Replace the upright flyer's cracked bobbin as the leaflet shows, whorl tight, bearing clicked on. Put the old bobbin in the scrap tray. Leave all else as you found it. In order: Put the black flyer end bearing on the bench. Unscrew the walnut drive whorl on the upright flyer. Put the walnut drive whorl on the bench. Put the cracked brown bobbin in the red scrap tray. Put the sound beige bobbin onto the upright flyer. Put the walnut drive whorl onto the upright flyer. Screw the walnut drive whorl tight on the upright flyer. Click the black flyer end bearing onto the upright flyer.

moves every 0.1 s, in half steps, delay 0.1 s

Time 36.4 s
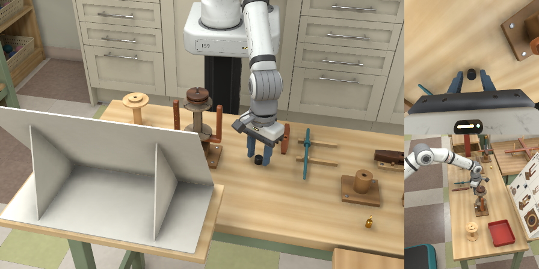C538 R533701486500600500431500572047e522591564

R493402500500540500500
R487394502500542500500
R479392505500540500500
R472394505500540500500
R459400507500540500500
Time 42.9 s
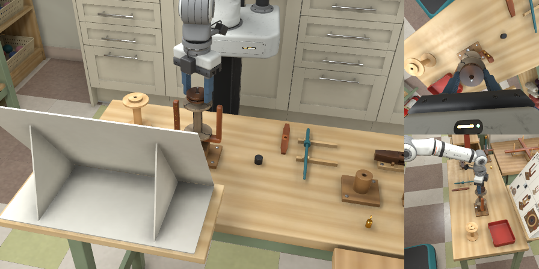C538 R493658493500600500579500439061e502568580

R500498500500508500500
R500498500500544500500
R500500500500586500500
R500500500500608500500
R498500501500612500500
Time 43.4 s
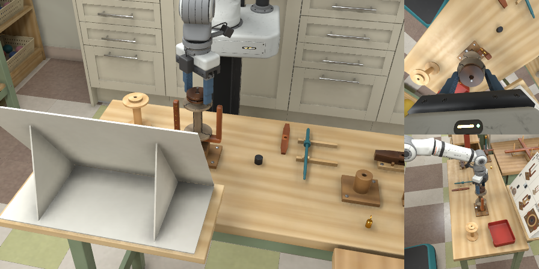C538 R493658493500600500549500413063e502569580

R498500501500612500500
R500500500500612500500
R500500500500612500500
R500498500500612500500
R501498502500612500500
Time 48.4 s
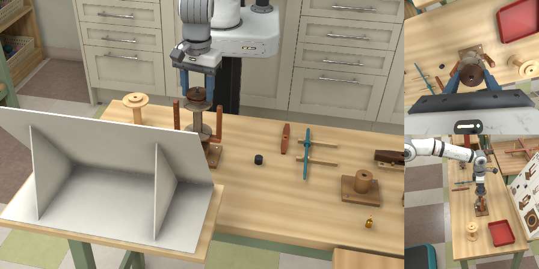C538 R492658493501600499402501522055e502568580

R501498502502388503500
R501498502499388503500
R501498502499388503500
R501498502499388503500
R501498502499388503500
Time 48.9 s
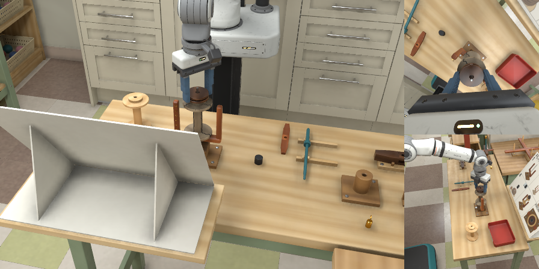C538 R492658493501600500429501430055e502569580

R501498502499388503500
R501498502499388503500
R501498502498388501500
R501498502500388500500
R501498502500388500500
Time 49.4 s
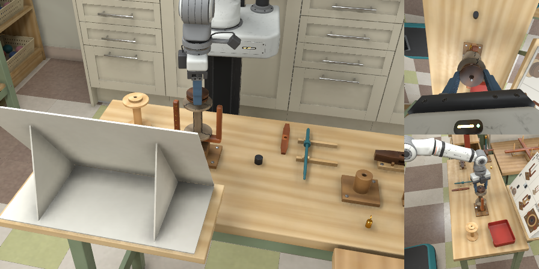C538 R492658493500600501520501402055e502569580

R501498502500388500500
R501498502500394500500
R501498502500432500500
R501500502500472500500
hold
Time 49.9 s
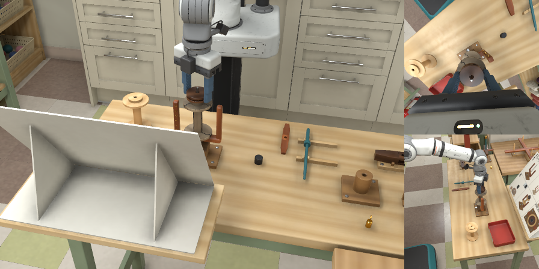C538 R492658493500600500579500439055e502568580

hold
R501500502500502500510
R501500502500502500508
hold
hold
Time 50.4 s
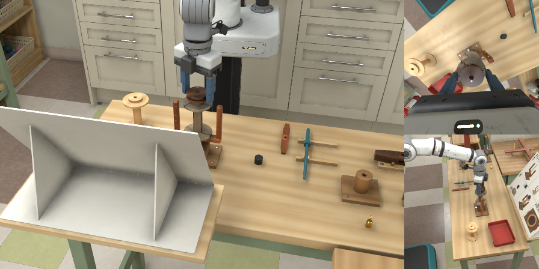C538 R493658493500600500579500439063e503568580

R499498498500508500500
R500498500500544500500
R500500500500584500500
R498500501500608500500
R500500500499612498500
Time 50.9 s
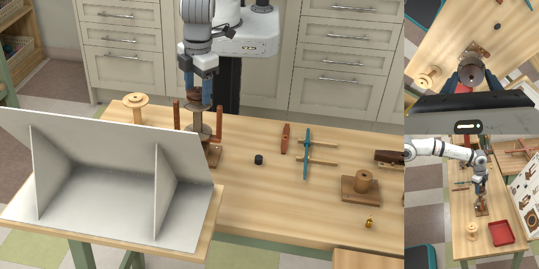C538 R493658493500600500540500408063e502569580

R500500500499612498500
R500498500500612500500
R500498500500612500500
R501500502500612500500
R501500502500612500500
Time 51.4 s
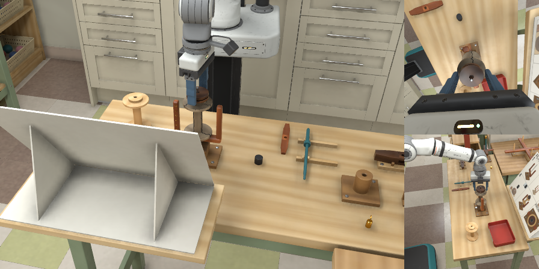C538 R493658493500600500445500417063e502568580

R500500500500612500500
R500500500500612500500
R498500501500612500500
R500498500500612500500
R500498500497612499500
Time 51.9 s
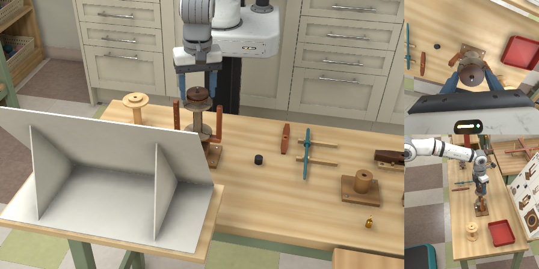C538 R492658493500600500400500502063e502569580

R500500500497612499500
R499500503500612500500
R500500500500610500500
R500500500500610500500
R500498500499612498500
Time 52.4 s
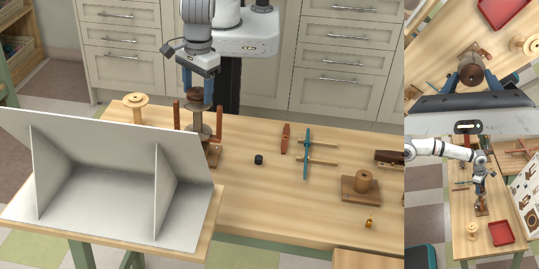C538 R493658493500600500447500584063e503568580

R500498500499612498500
R500500500499612498500
R501500502500612500500
R500500500500612500500
R500498500500612500500
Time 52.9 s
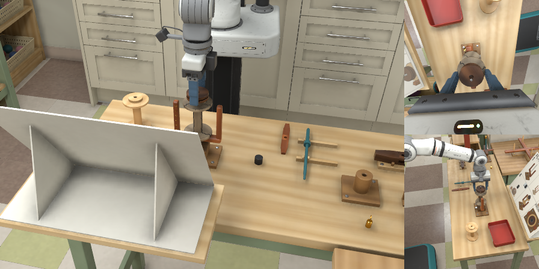C538 R493658493500600500542500591063e502569580

R500500500500612500500
R500500500498604501500
R500500500498568501500
hold
hold
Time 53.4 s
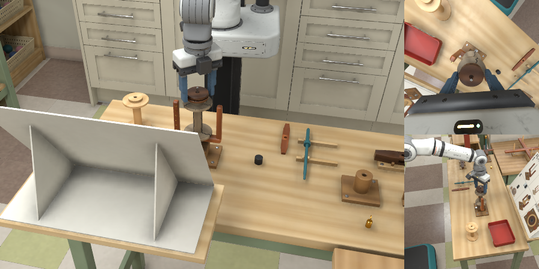C538 R493658493500600500591500542063e503568580

R500500500500500500460
R501500502500500500460
R501500502500500500460
R501498502500500500460
R501498502500500500490
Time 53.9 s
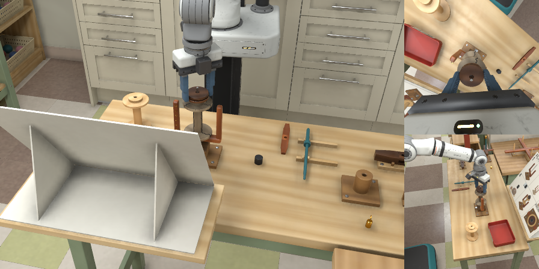C538 R492658493500600500591500542055e503568580

R501498502500500500490
R501498502500500500490
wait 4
R501498502500456500500
R501498502500410500500
R501498502500388500500
R501498502502388499500
R501498502501388502500
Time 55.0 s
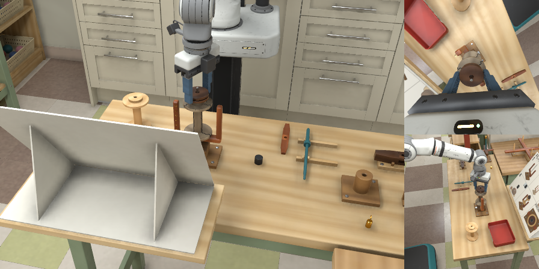C538 R493658493500600500551500586055e502568580

R501498502501388502500
R500498500503388501500
R500498500502388499500
R500498500503388501500
R500498500501388502500
